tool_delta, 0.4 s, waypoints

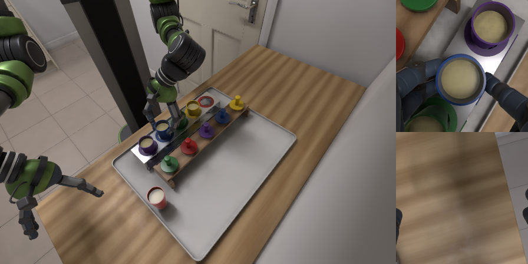R -334 469 122, 16 94 -31, -81 -6 -58, 126, tips 0 -75 146, 12 74 147, -12 74 147. L -132 476 374, -11 89 -43, -96 2 29, 36, tips 0 26 145, 12 -26 147, -12 -27 147. Camera 1424, -3 80 59, 100 4 0

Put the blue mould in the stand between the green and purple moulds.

R500500500 L494500512500500500485t500490497i500508498m500508498
